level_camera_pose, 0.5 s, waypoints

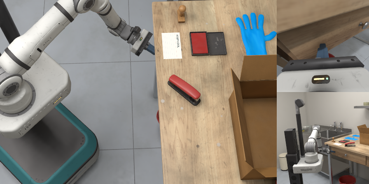R 100 1515 899, 84 31 -44, -47 0 -88, 0. Camera 1566, 0 90 43, 100 0 0
R525879475584531456453500412000

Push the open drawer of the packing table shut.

R530879475584531456454501411000
